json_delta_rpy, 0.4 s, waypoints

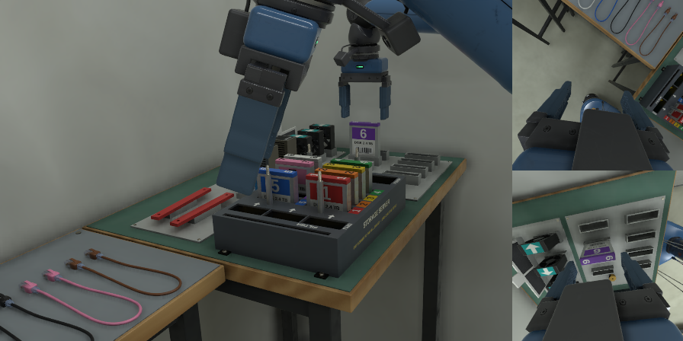R 620 -384 123, 0 0 -100, -100 0 0, 84. L 423 369 237, 31 14 -94, 41 -91 0, 94. Base. Camera 181 714 352, 54 -79 -29, -83 -55 -7

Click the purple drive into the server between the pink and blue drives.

{"right": {"position": {"x": 0.4, "y": -0.2, "z": -31.5}, "rotation": {"roll": -0.4, "pitch": -0.3, "yaw": 0.0}}, "left": {"position": {"x": 0.1, "y": -0.1, "z": 0.0}}}
